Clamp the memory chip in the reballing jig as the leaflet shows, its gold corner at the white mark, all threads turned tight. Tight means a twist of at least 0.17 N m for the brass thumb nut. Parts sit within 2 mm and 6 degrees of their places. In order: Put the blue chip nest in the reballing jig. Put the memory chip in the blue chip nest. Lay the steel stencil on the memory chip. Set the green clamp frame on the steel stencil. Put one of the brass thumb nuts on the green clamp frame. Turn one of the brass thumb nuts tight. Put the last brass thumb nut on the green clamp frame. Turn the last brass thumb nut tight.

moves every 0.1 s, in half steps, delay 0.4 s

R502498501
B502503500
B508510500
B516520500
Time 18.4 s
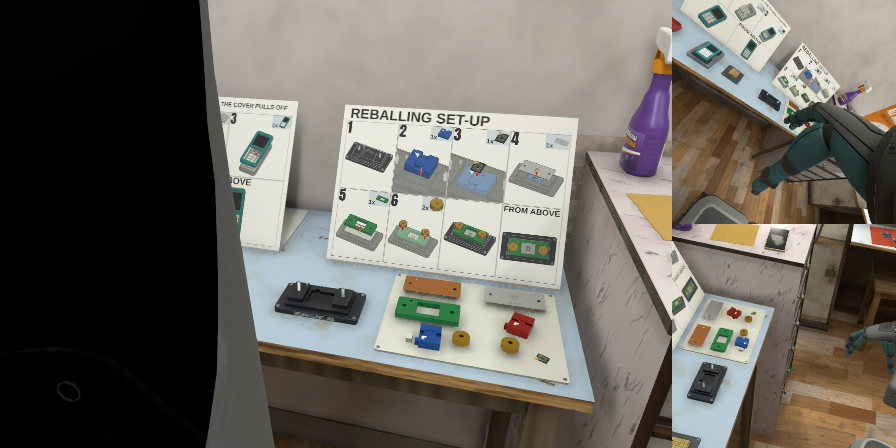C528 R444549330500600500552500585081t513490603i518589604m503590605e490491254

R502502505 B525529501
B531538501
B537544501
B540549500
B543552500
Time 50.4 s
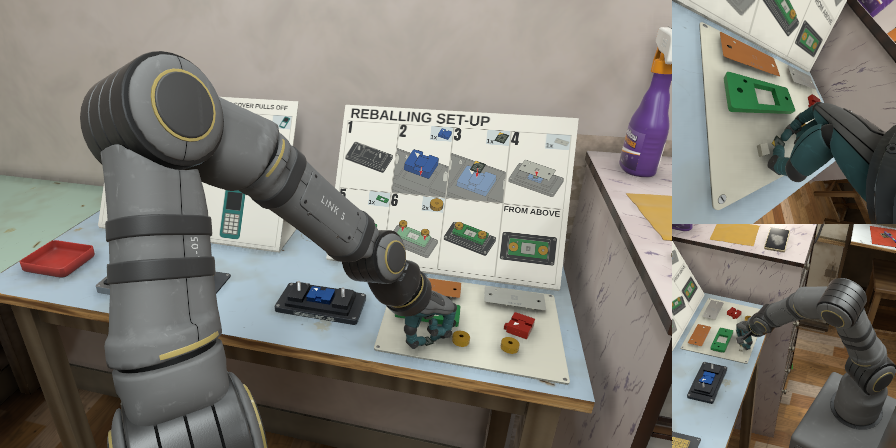C528 R534626395500600500590500543004t515527590i515549591m506538553e464527347

Rt500496500i499504500
Rt499494500i498508500m500499503
Rt499494500i498508500m500500505
Ri499508500m500500505
Rt500499501i499505501m500500505
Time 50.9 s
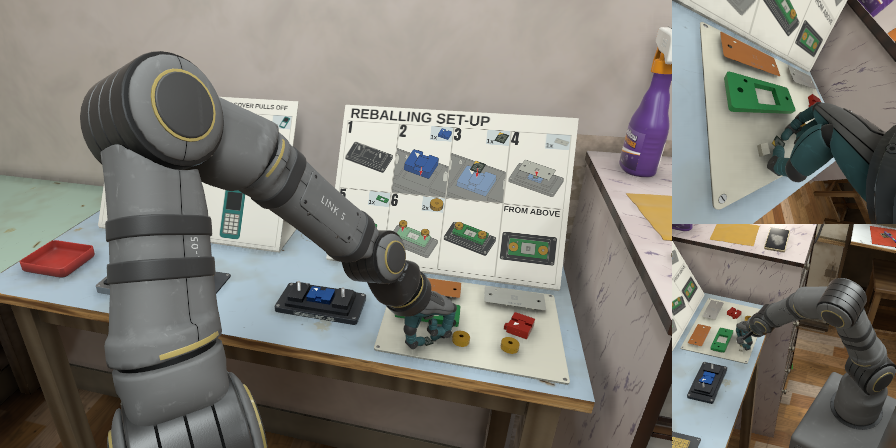C528 R534626395500600500590500543005t515526590i515550591m506538553e464527347

R502496501i500502500m500499505
R502486501t500503500i500497500m500499503
R502478501500496500500t500505499i501494499m500500499
R500476500500488500500t500504498m500500497
R500480500500478500500t500499500i500500501m500500501
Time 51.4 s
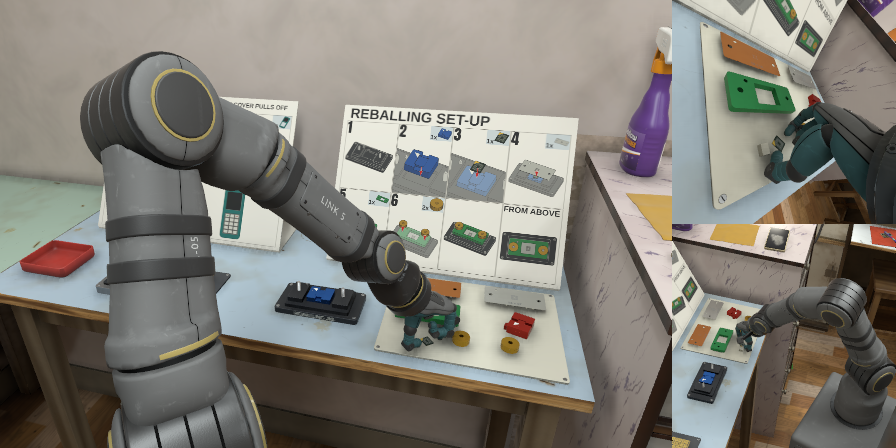C528 R534626395500600500590500543017t514519590i514559591m506537558e464527347

R500486500500466500500t500499500
R502488501499456502500
R502488501499452502500
R502486501500456500500
R502486501501462498500
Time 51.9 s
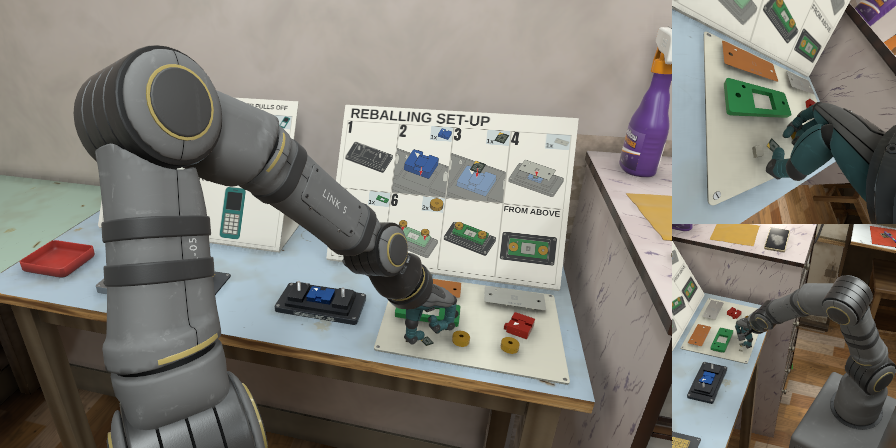C528 R534623395500600500588500547010t514523590i515555591m506537559e465525344

R502488501503466499500
R502490501502468501500
R502492501502468501500e532498469
R499492502500468500500e525500477
R498492504500466500500e522500484
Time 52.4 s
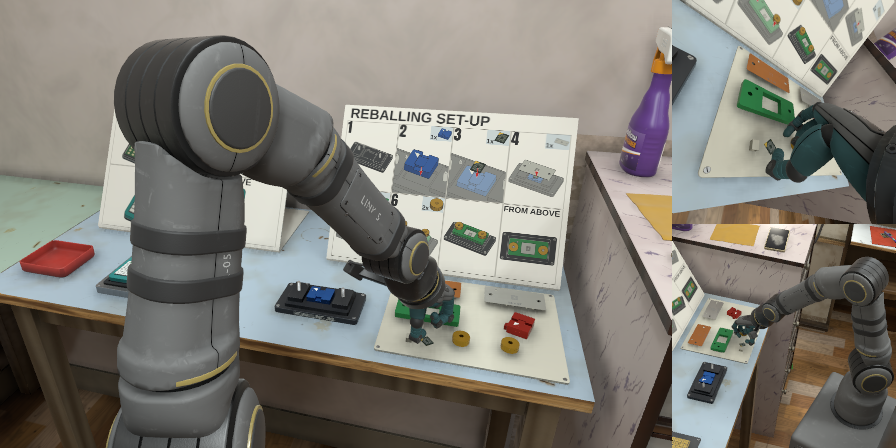C528 R534621395500600499570500571012t514522590i514557592m506537562e478521333

R501494503500448500500e532504483
R501494503500424500500
R500498504502402501500
R502500505502392501500t500500501
R501506503502394501500
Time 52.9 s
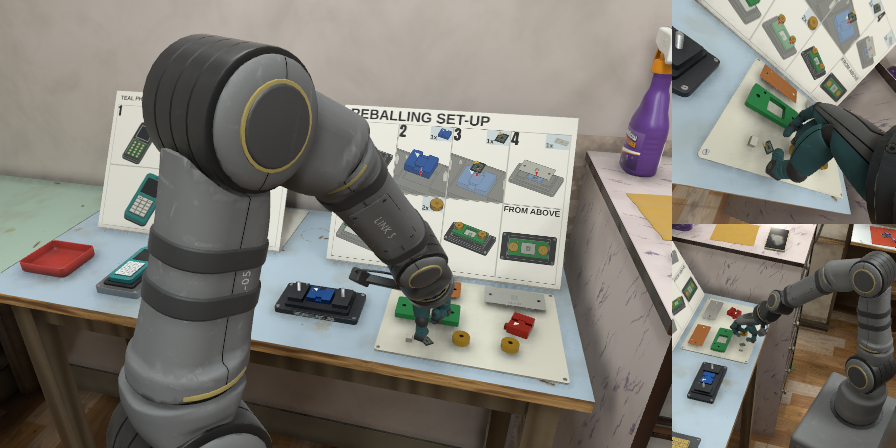C528 R533620395500600500553500585012t514522590i514557592m506537562e485521327

R503512499500404500500
R502512496500424500500
R504512497500446500500
R501506498500468500500
hold
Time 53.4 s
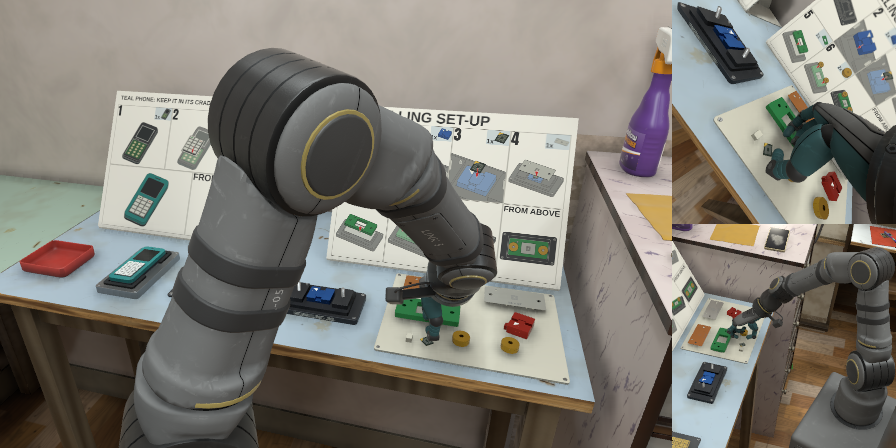C528 R533619396500600500495500600012t514522591i514557592m506537562e496524326

R500502500
hold
hold
hold
hold
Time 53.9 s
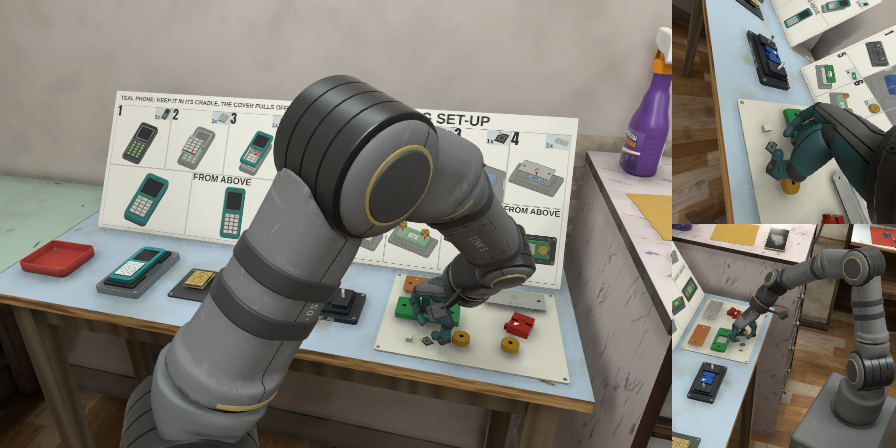C528 R533621396500600500458500591012t514522591i514557592m506537562e504528327

R499506502500498500500
R500514504
R499522506
R500524504
R499522502
R500518500
R500514500
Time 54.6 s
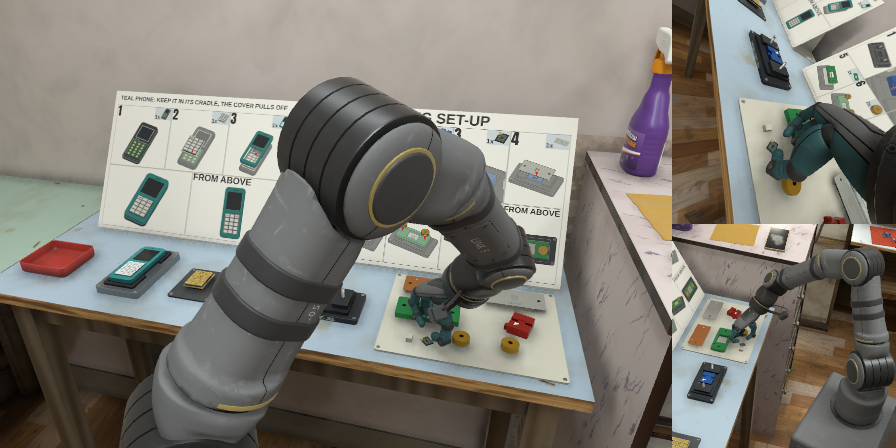C528 R533622396501600500457500590012t514522591i514557592m506537562e505529328

hold
hold
hold
Rt500505500i500496501
hold
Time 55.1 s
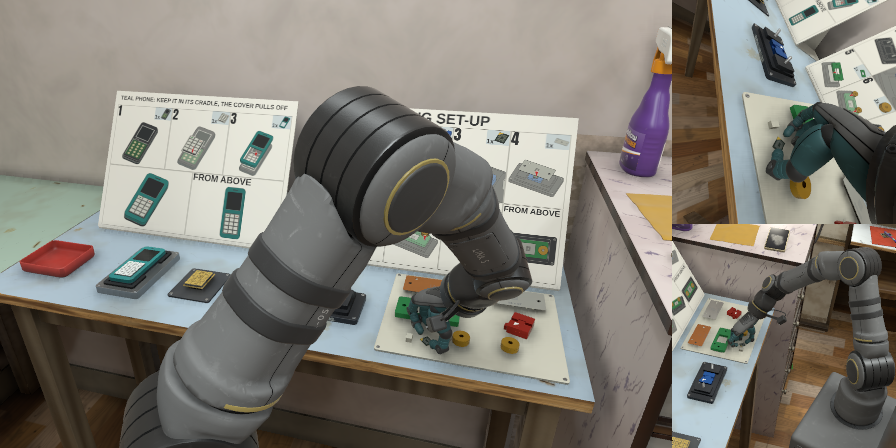C528 R533626397500600500456500590012t514522591i514557591m506537562e507530329

Ri500496501
Ri501496501
Ri500496501
Rt501500500i500498501
Rt500499500i500499500
Rt501502499i501497499m500500498
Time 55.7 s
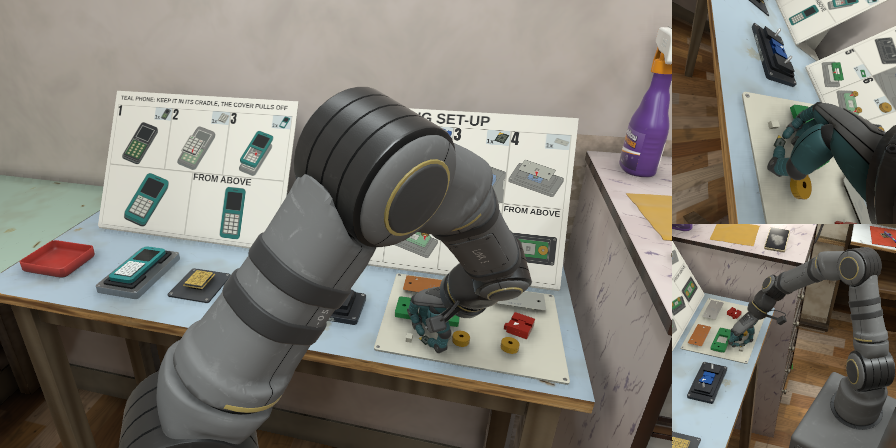C528 R533626397501600500456500590006t514526590i515553591m506537562e507530329

Rm500500497
Rt501504499i501496499
R501500498i500496499m500500497
R501494498m500500497
R501482498
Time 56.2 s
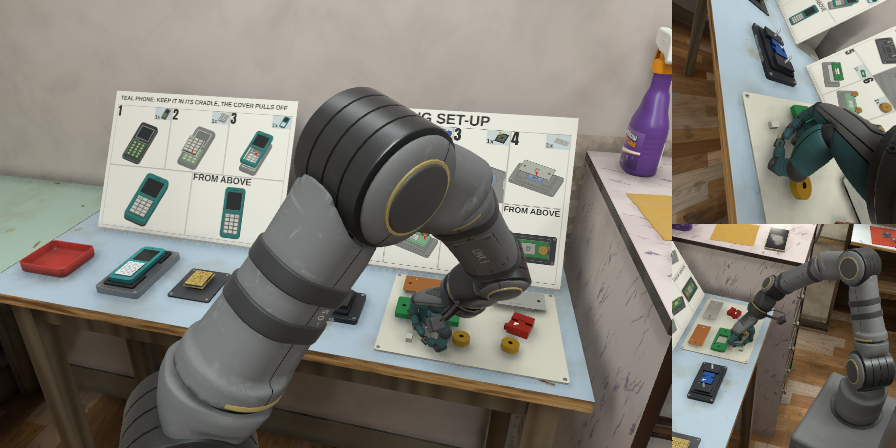C528 R533626397501600500456500590006t514526590i515552591m506537561e507531329

R500472500502506501500
R489458508502514501500t500505498i501495498m500500497
R471446517499524502500
R447440533499532502500
R419442548500540500500
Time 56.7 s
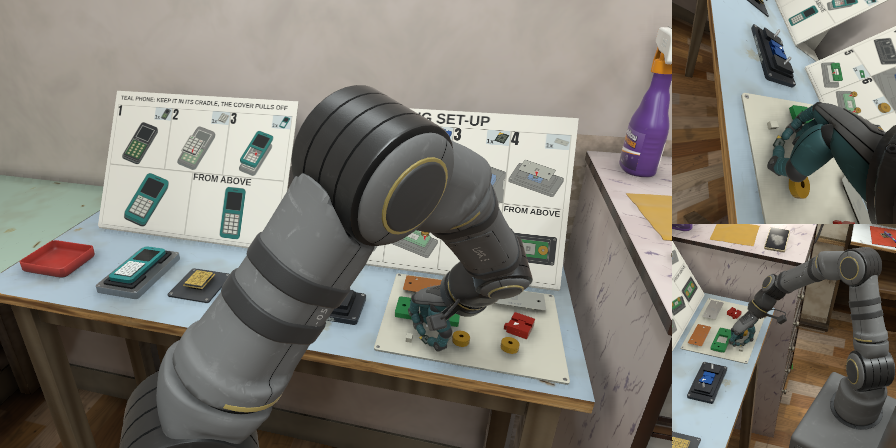C528 R533625397501600500457500590006t515526590i515551591m506537557e507530329

R396452561500546500500m500501499
R383466570500550500500
R379484572500550500500
R383500570500548500500
R392514563500546500500
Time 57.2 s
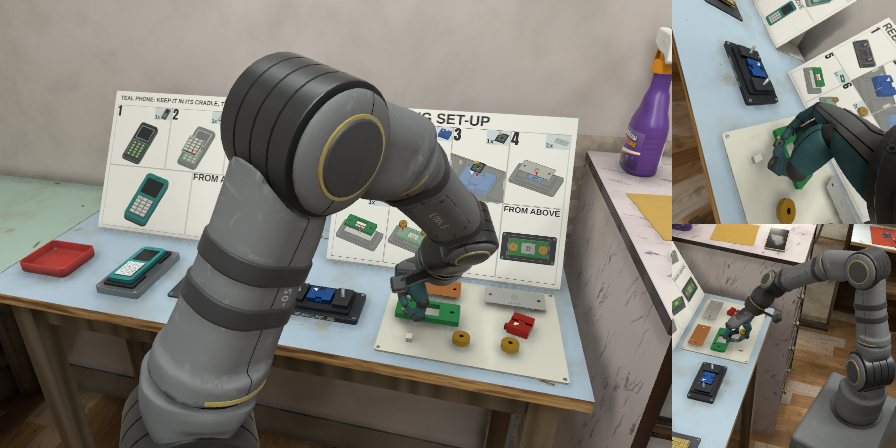C528 R526616401500600500472500596006t515526590i515551591m506537554e496524327

R411524555502542501500
R429532546504536502500
R452536531504528502500
R470536518502520501500
R487526507
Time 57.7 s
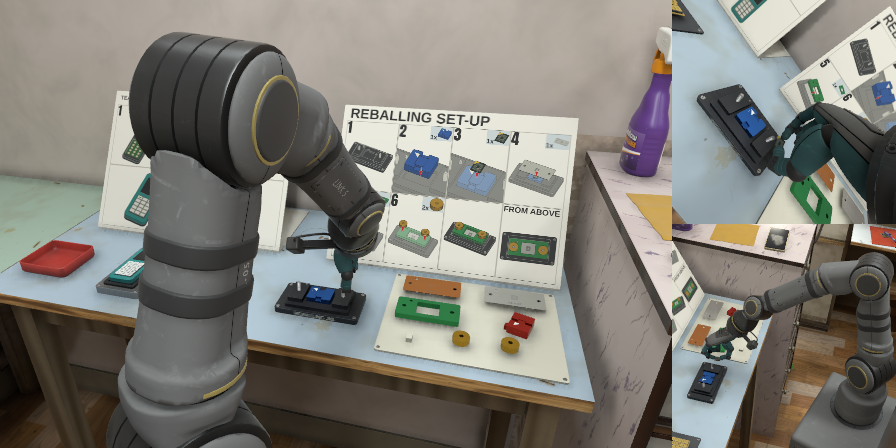C528 R503613414501600499505501600006t515526590i515551591m506538553e482521329

R496514503
hold
hold
hold
hold
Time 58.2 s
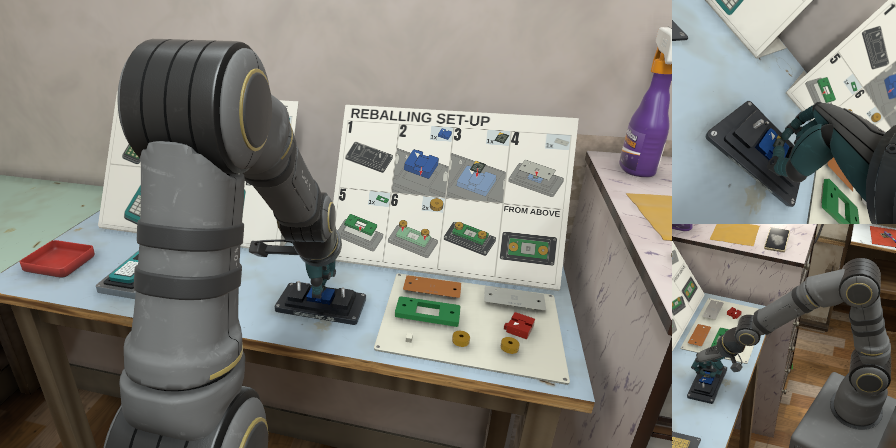C528 R493619420500600500524500597006t515526591i515551591m506538553e476522336

hold
R501502498502502501500
R501506498
R501508498
R501508498
R503506499500496500500
hold
R503502499500500500500
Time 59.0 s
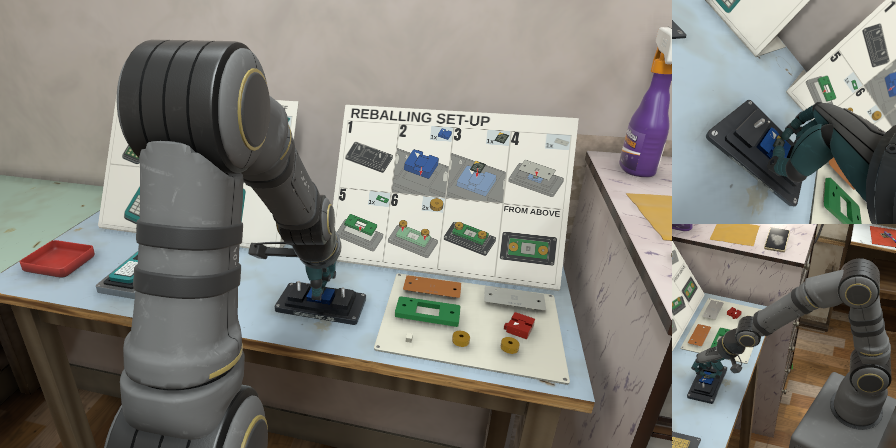C528 R493620420500600500525500597006t515526591i515551591m506538553e476522337

R502500501500508500500
R500500500500504500500
R498500499500496500500
R501500498500498500500
R501500498500504500500
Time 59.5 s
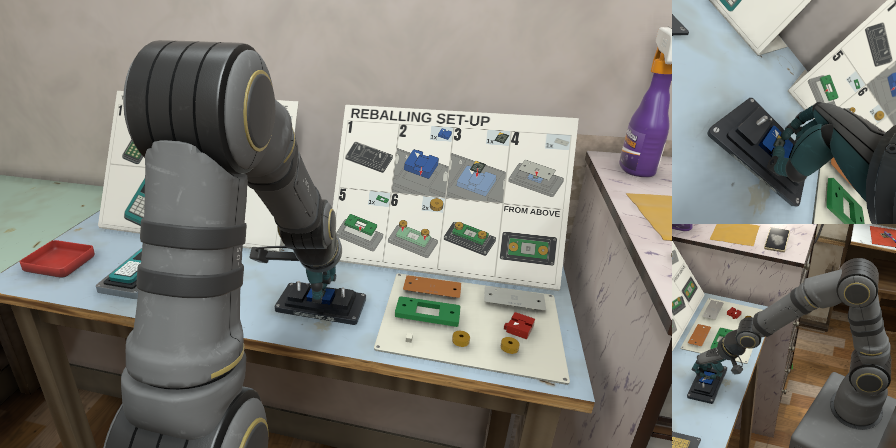C528 R493621420500600501524500597006t515526591i515551591m506538553e477522337

hold
R502498501500500500500
hold
hold
hold
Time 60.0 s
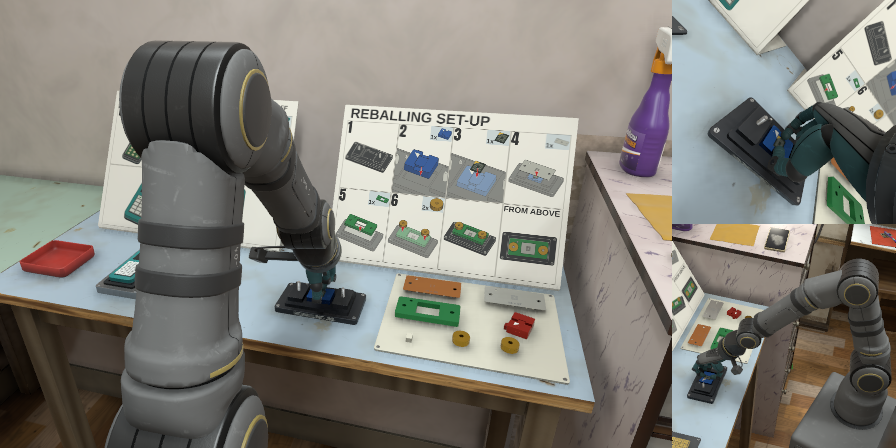C528 R493622420500600500526500597006t514526590i515551591m506538553e476522337

hold
R502500501
hold
hold
hold
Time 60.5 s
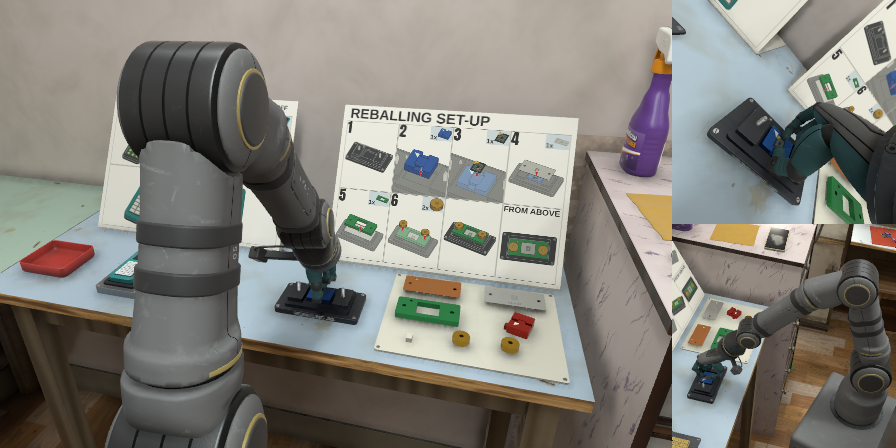C528 R493621420500600500526500597006t514526590i515551591m506538553e476522337

Rt500502499i500497499
Rt500501500i500500501
Rt500499500i500501500
Rt500498500i500502500
Rt500497500i500503499
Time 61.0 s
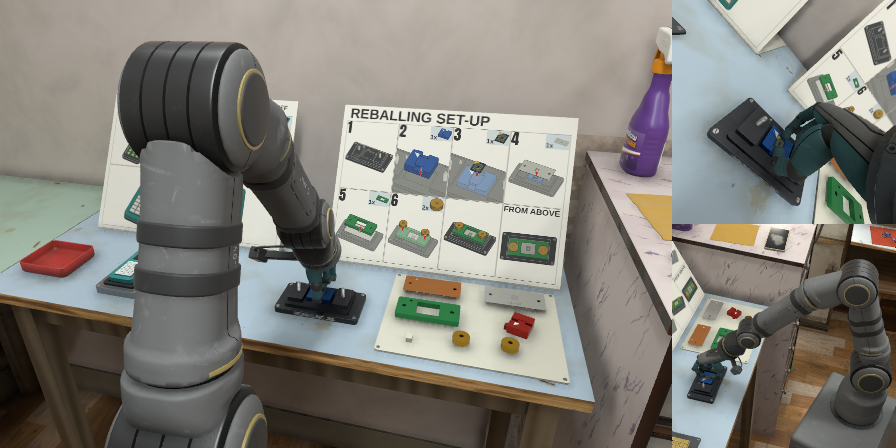C528 R493621420500600500526500597006t514526591i515551591m506538553e476522337

Rt500496500i500504500
Ri500504500m500500501
Ri499503500m500499505
Rm500500505
Rm500500505
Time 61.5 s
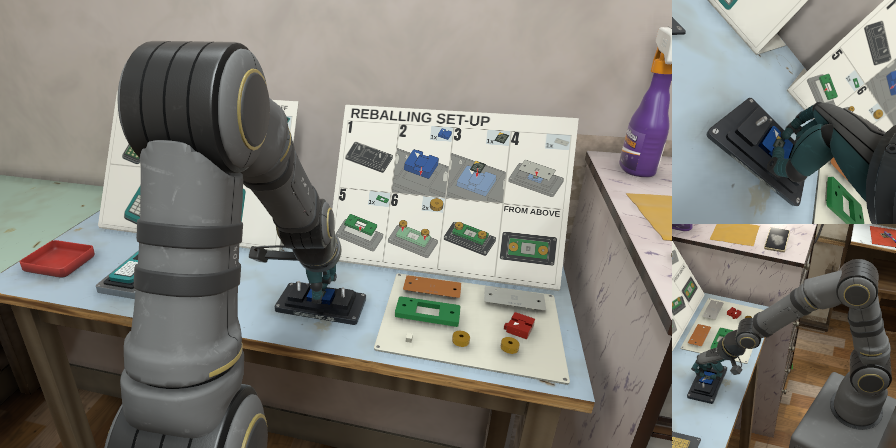C528 R493621420500600500526500597008t514524591i515553591m506538553e476522337

R503492499m500500505
R503482499
R505472498
R511468497
R513472496
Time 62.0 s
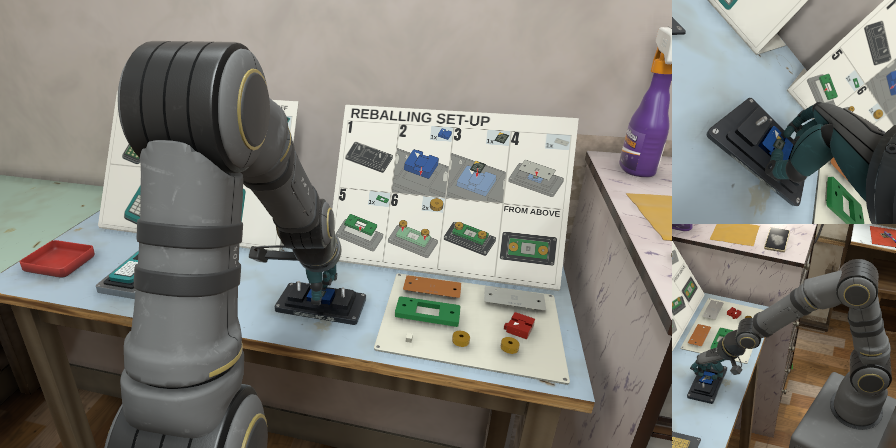C528 R493621420500600500526500597013t514521591i514557591m506537558e476522337

hold
hold
hold
hold
hold
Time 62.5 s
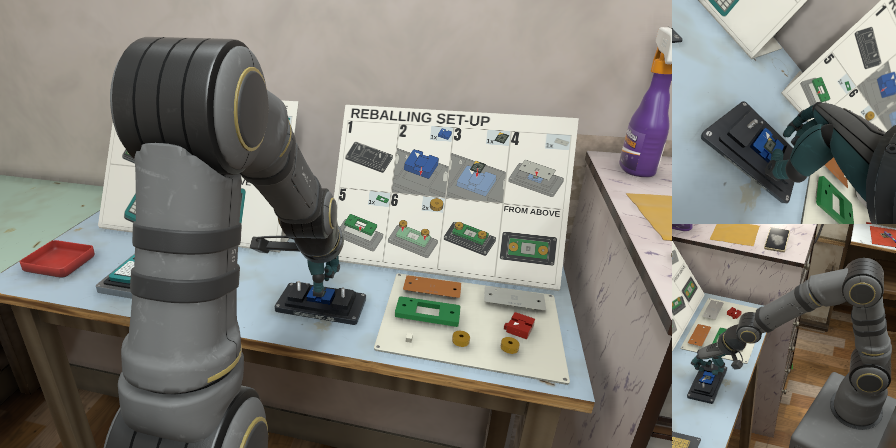C528 R494617420500600500526500597013t514521591i514557591m506537562e476521334

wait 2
R518500500t499494500i499506500
R533500501t499489500i499511500
R560500502t498490500i498512500
R582500502t499492500i499508500
R607500502
R625500502e577518504
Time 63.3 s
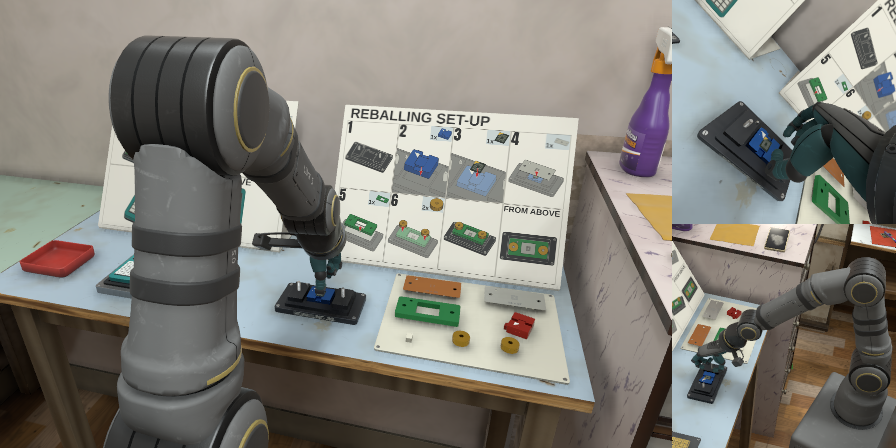C528 R495616420500600500526500597014t514520591i514558591m506537562e477521333

R635500500
R640500501
R642500500
R644502501500500500500
R644504501
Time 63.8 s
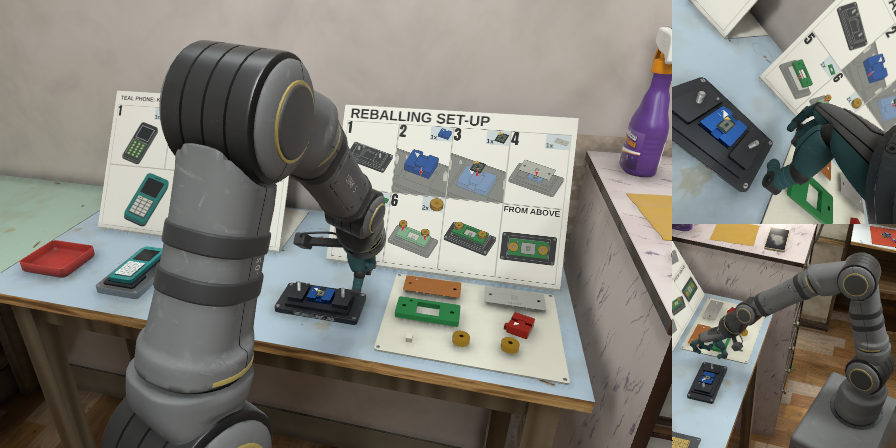C528 R512616420500600500526500597032t513509591i513569591m506537562e486523335

R642504500
R640506501
R637506501
R623508501
R606510501501500498500
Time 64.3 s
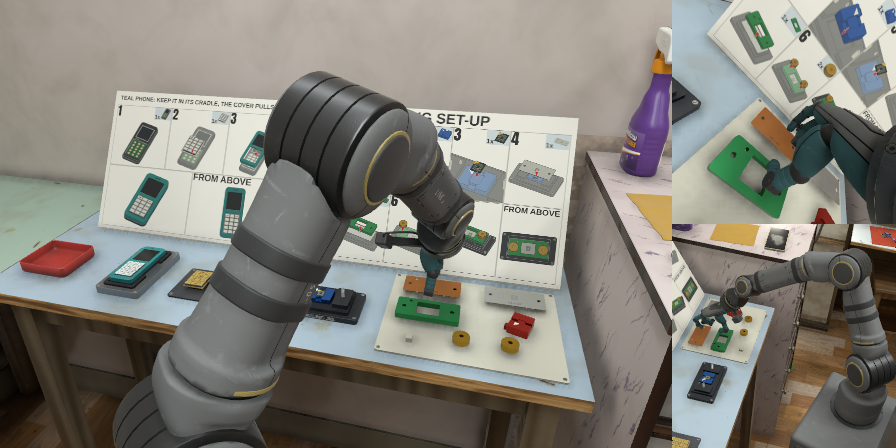C528 R540616421500600500525500597032t513509591i513570591m506537562e503530336

R580512499
R555512499
R532510499
hold
hold
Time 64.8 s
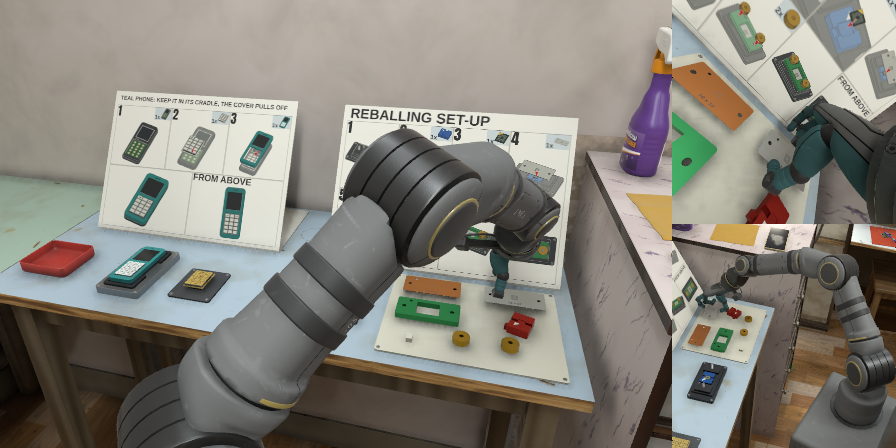C528 R564618421499600500525501597032t513509591i513570591m506537562e516542339

hold
hold
hold
hold
hold
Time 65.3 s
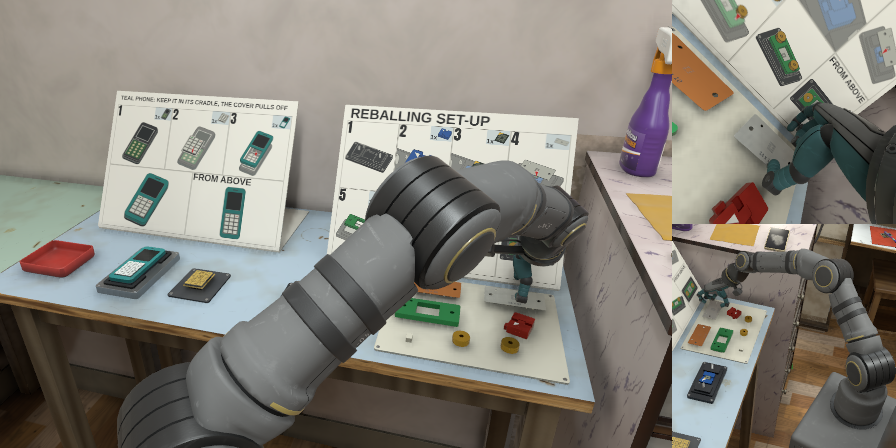C528 R573620421500600500525500597032t513509591i513570591m506537562e520547340

R500498500
R499498502
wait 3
R500504500
R500510500
R498518499
R500522500
R500524500
R500522500
hold
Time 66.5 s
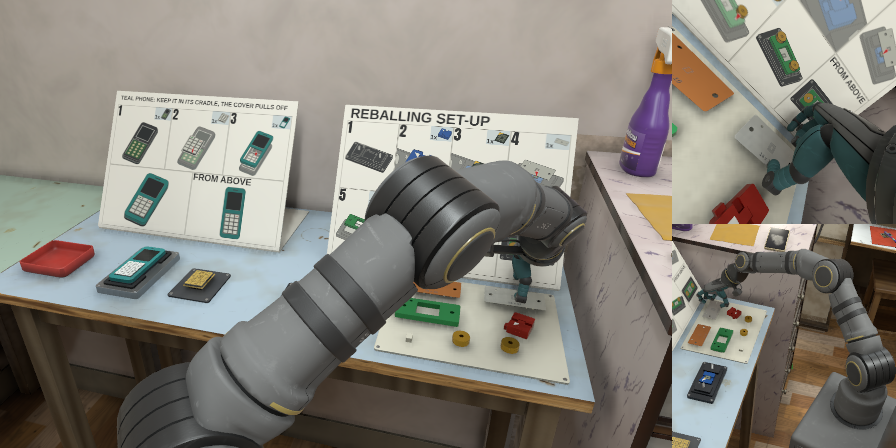C528 R573620421500600500525500597032t513509591i513570591m506537562e520547340

hold
hold
hold
Rt501505500i501495500
R500502500
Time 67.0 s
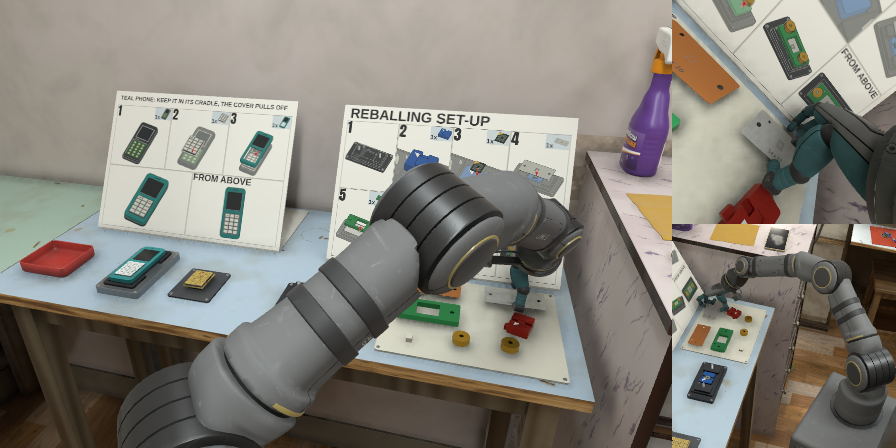C528 R573624421500600500525500597032t513509591i513570591m506537562e521549341

Ri501495500
Rt500503500i500499500
Rt500502499i500498499
Rt500503499i500497499m500500497
R500496500i500496499
R500488500
R493482501m500500497
R482478500
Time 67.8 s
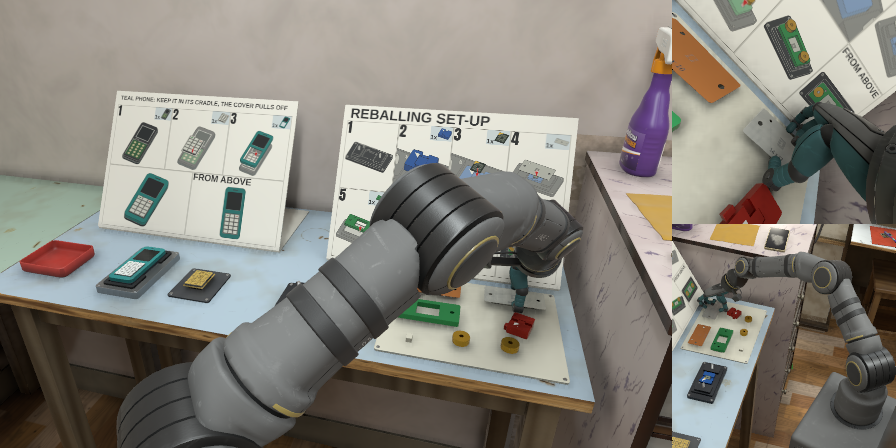C528 R573625421500600500525500597026t513513591i513566591m506537562e521549341

R462478500
R437478499
R412476499
R392474500
R377476499499500502500
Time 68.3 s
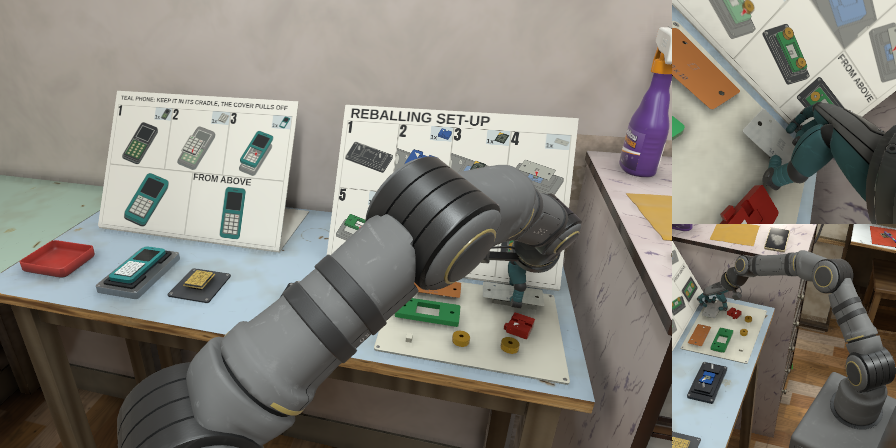C528 R571622421500600500525500597025t513513590i513565591m506537557e520547340

R369476497
R366478498
R366480498
R364482497
R364484497
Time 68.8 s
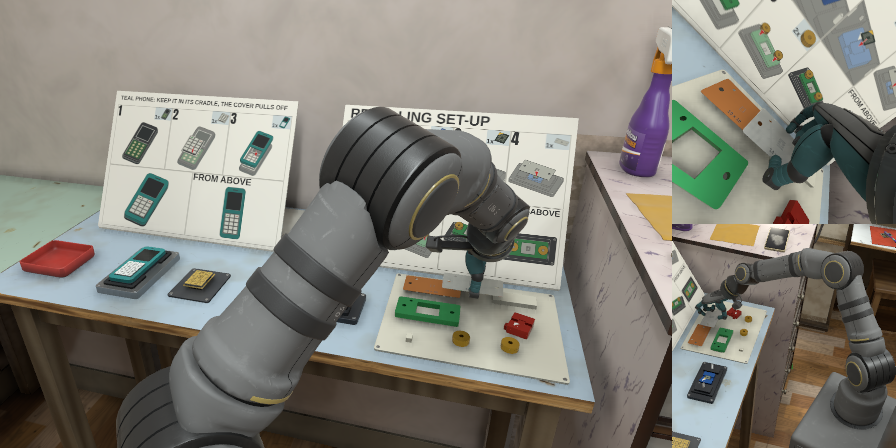C528 R552617421500600500525500597025t513513590i513565591m506537557e511536337

R364486497
R366488498
R369492497
R375496498
R390500499
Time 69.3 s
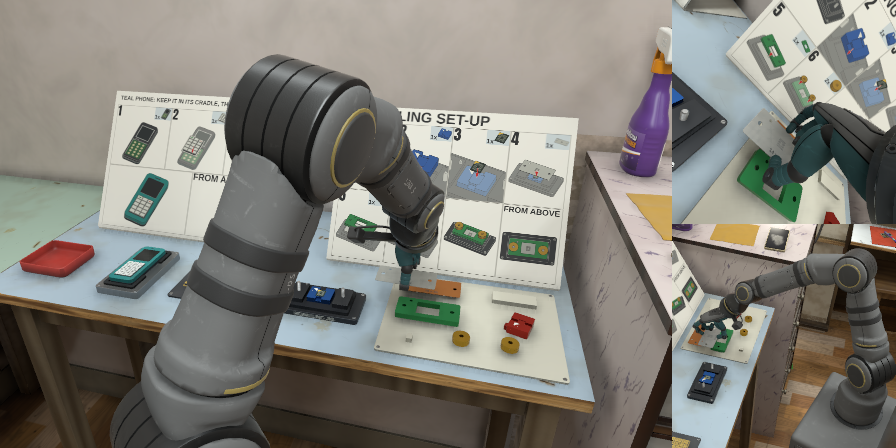C528 R525614421500600500526500597025t513514590i513565591m506537557e495526335

R410506500
R435514500
R460520499
R480520499
hold
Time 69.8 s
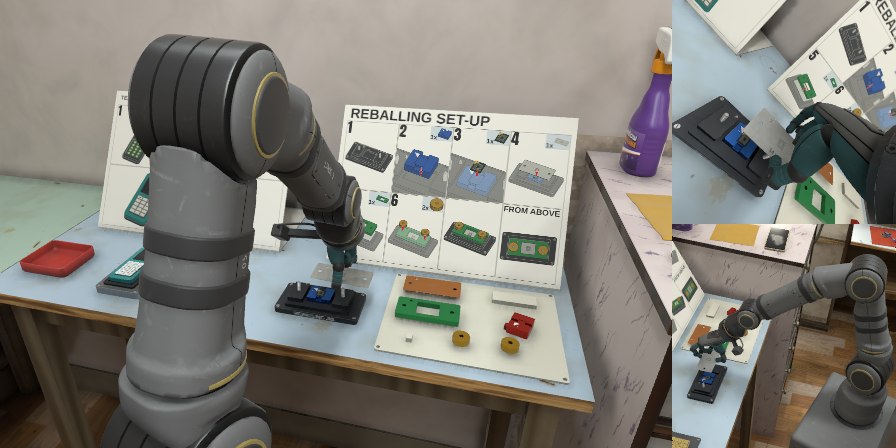C528 R500613420500600500525500597025t513514590i513565591m506537557e480521332

hold
hold
R502500501
hold
hold
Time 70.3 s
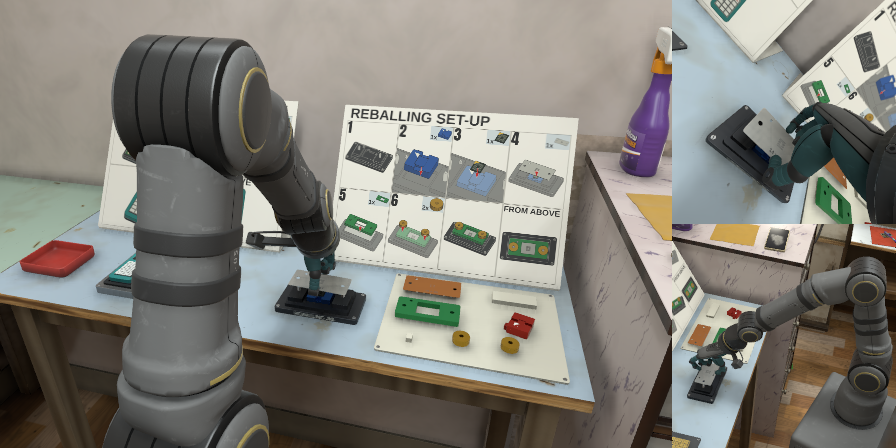C528 R493616420500600500525500597025t513514590i513565591m506537557e477521333

hold
hold
hold
R503500499
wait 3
R502502501498500495500
R502504501497500492500
R502506501497500492500
R502508501
hold
R502504501
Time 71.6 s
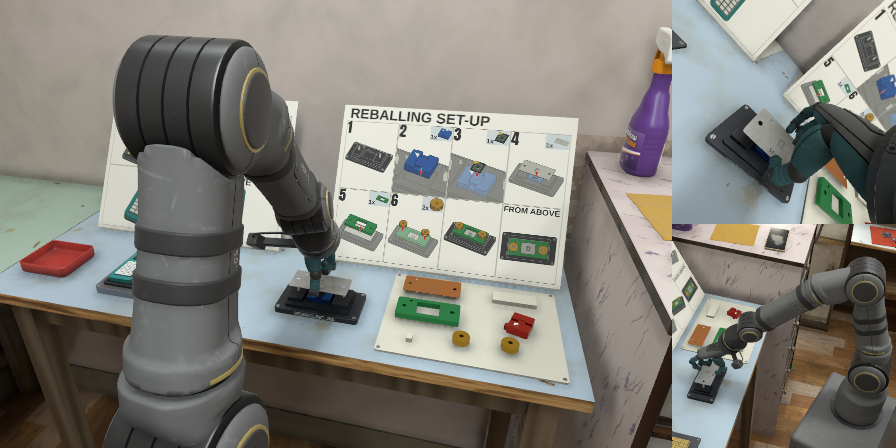C528 R493616420500600500525500597025t513514590i513565591m506537557e477521333

R500504500
hold
R499504497
hold
R504500497
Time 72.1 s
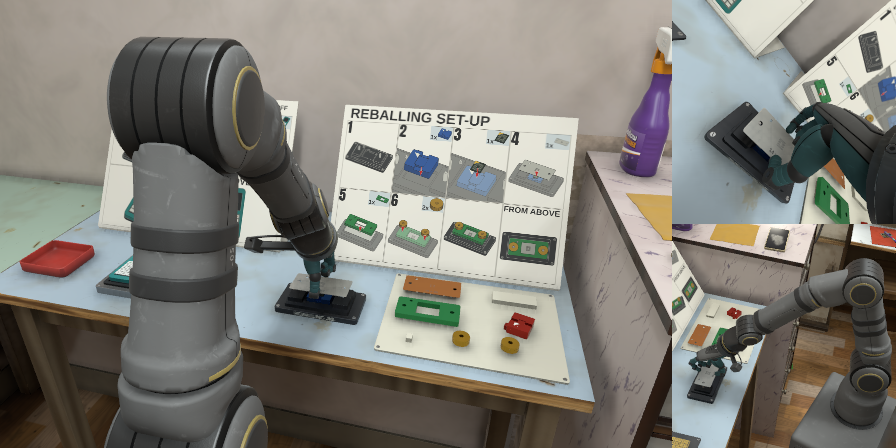C528 R493617420504600499525500597025t513514590i513565591m506537557e475521335

hold
R504502500
hold
R502502501
hold
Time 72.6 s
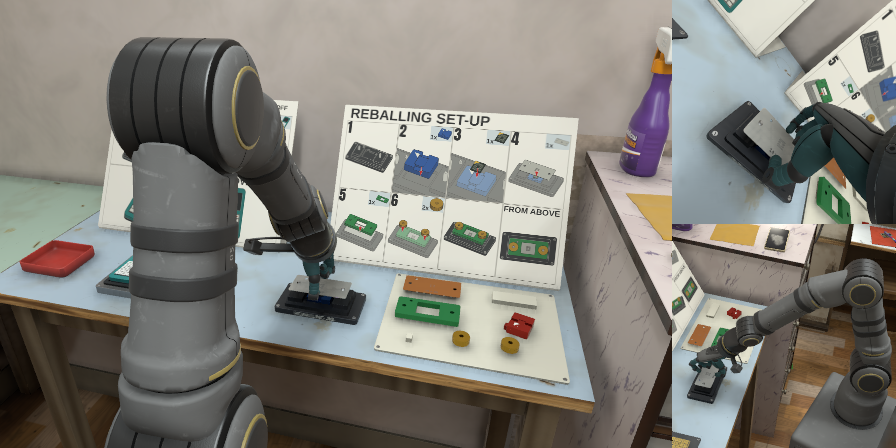C528 R493618420504600499525500597025t513514590i513565591m506537557e475521335

hold
hold
R503506499
R503512499
R503516499
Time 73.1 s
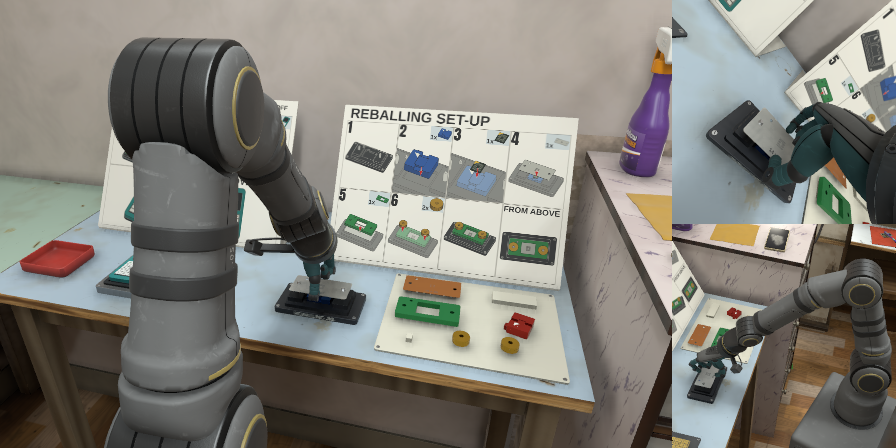C528 R493618420504600499525500597025t514514590i513565591m506537557e475522335

R502518501
hold
hold
hold
hold
R501500498t500503500m500500499
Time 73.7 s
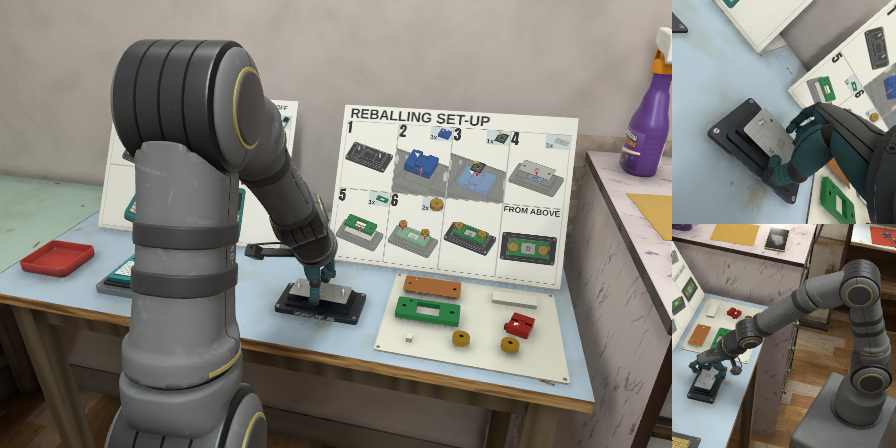C528 R493620420504600499525500597024t514514590i513564591m506537557e475522337

Rt500501500i500499500m500500501
Rt500497501i500503501m500500503
Rt499494502i499506502m500500505
Ri499507502m500500505
Rt499495501i499504501
R502498501t500498500i500501500
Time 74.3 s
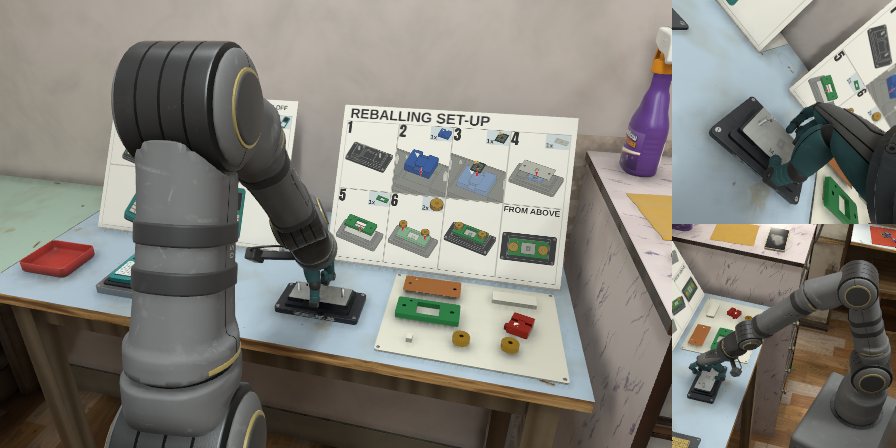C528 R493621420504600499525500597024t513514591i513564591m506537556e475522337

R502488501
R502478501
R503470499502500505500
R503470499503500508500
R503476499
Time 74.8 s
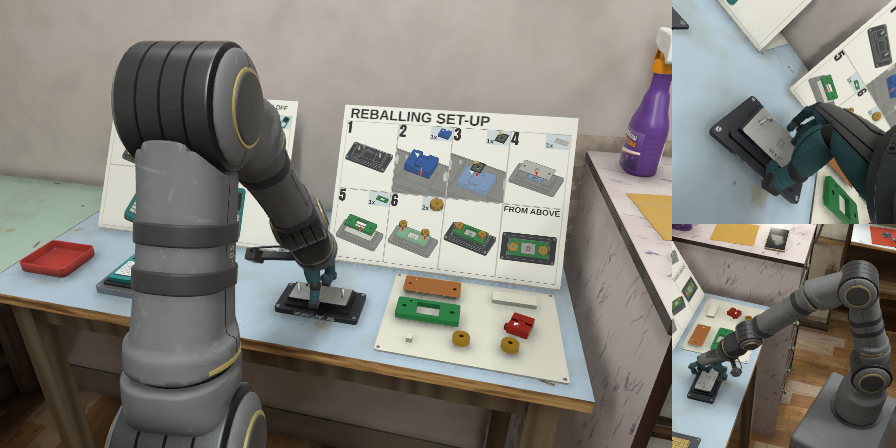C528 R493621420504600499525500597034t513508592i512571593m506537562e475522337

hold
R500494500501500503500
hold
hold
hold
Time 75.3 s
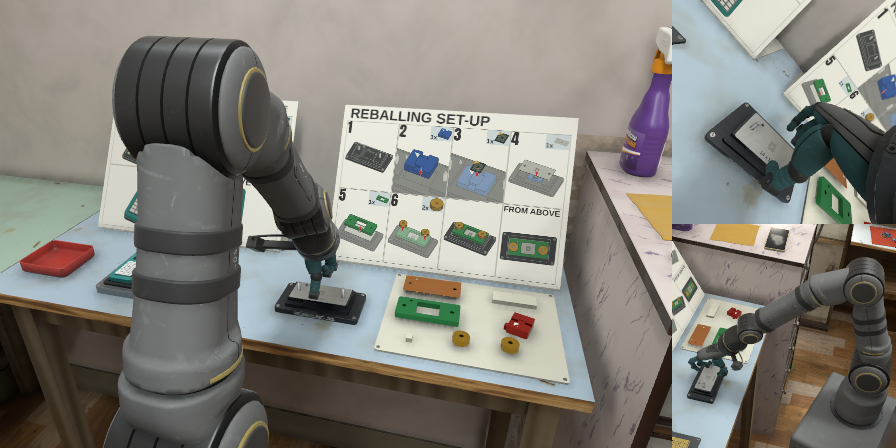C528 R493617420501600500526500597034t513507592i513570593m506537562e477521334

hold
Ri500501501
Rt501497506i501505507m499500510
Rt503491510i503512511m498510527
Rt502486511i504516510m499535540
Rt499486506i506512505m500546533
Ri505505501m501543516
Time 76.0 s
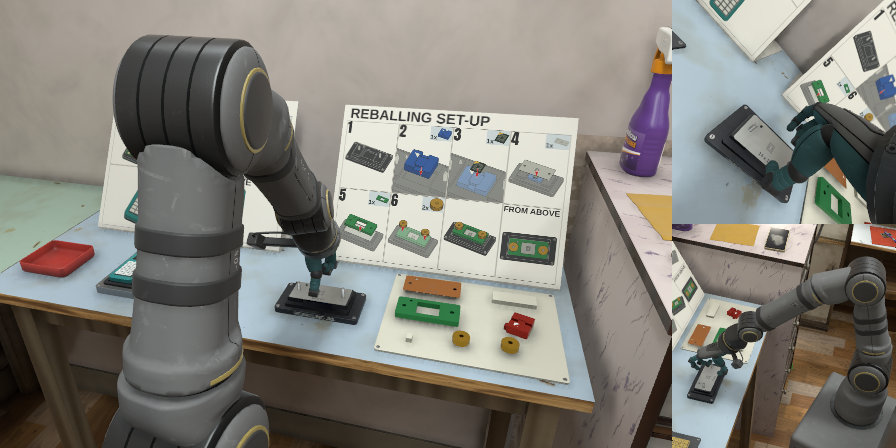C528 R493616420500600500526500597034t513507592i513570593m506537562e477521333

Rm502523502
Rt499498499m501512499
Ri501500500
Rt500499500m500503500
hold
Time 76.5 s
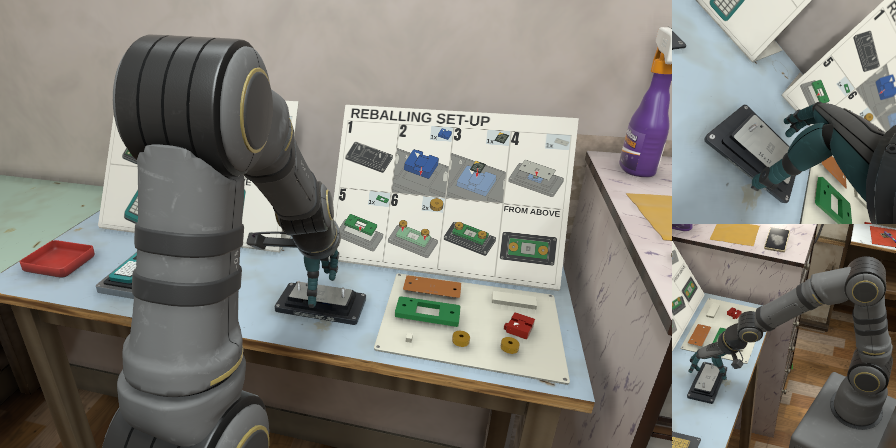C528 R493616420500600500526500597079t514491604i518589604m504578606e477521333

hold
R510486498t500508501i500497501m500496500
R520474497t500514501i500491501m500491500
R547466493t500514501i500488501m500488500
R573470486t500505500i500489500m500488500
R605482480t500503500i500498499m500495500
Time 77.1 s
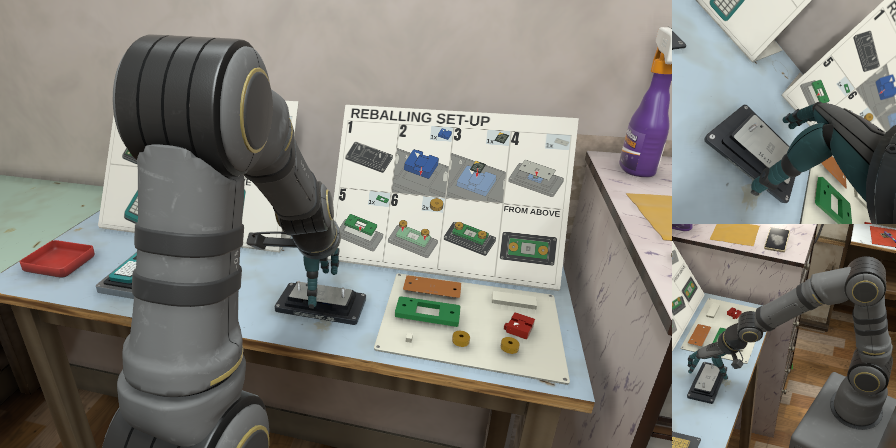C528 R493616420500600500526500597081t513489603i520589604m505590605e477521333

R625492477t500502500i500501500m500499500
R637504475t500507500i499500500m500499500
R640514474t500501500i500497500m500498500
R627522476t500503500i500498500
R610526479t500498500i500498500
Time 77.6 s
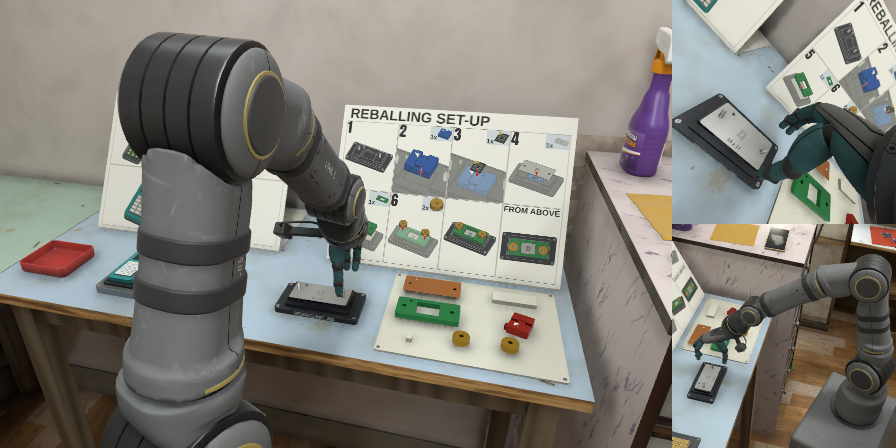C528 R505611418500600500526500597061t513503604i520576605m505576605e479520330

R583526484
R556524488
R531516493
hold
hold
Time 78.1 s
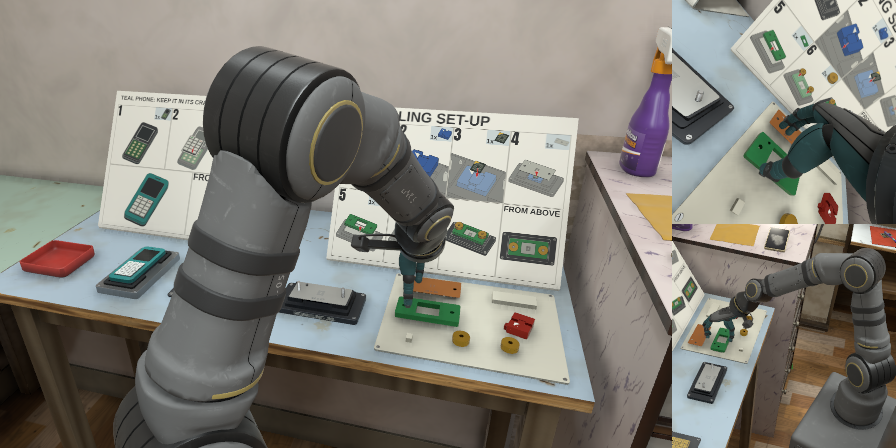C528 R529614413499600500525500597056t513506605i520575605m505574605e492524331

R502500501
hold
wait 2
R500506500
R500512500
R500518500
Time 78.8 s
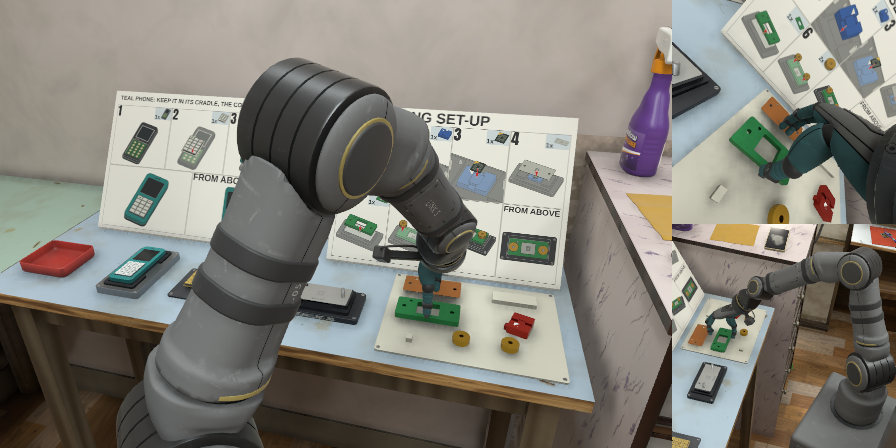C528 R536617412500600500526500597057t513505605i520574606m505574605e497526331

R502522501
R502524501
R502522501
R500516500
hold
hold
